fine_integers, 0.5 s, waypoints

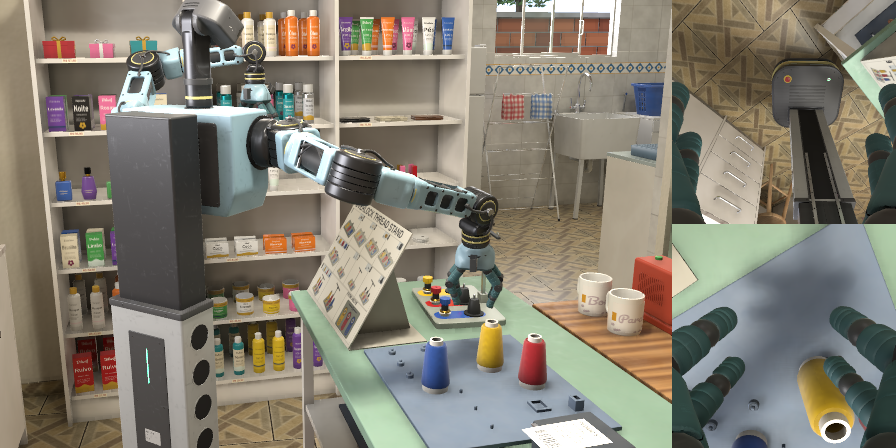R 221 -613 135, 21 6 -98, 25 -97 0, 56, tips 19 -36 131, 19 36 131, -19 36 131, -19 -36 131. L 472 146 438, 0 0 -100, 0 -100 0, 112, tips 19 66 131, 19 -66 131, -19 -66 131, -19 66 131. Base. Camera -1235 -1100 672, 84 48 -24, 50 -87 -1
22088,-61304,13541,-30682,-3929,-3349,5596,1879,-3624,13130,1857,3592,13141,-1857,3568,13101,-1857,-3559,13095,47168,14614,43800,-31413,-8,28,11170,1857,6611,13104,1857,-6607,13105,-1857,-6607,13105,-1857,6614,13101,0,0,0

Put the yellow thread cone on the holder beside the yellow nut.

13077,-68306,13409,-30783,-3819,-3194,5643,1879,-3643,13132,1857,3626,13142,-1857,3604,13103,-1857,-3558,13091,47174,14601,43807,-31411,-3,34,11170,1856,6610,13104,1857,-6607,13105,-1857,-6607,13105,-1857,6614,13101,-10,-19,-3
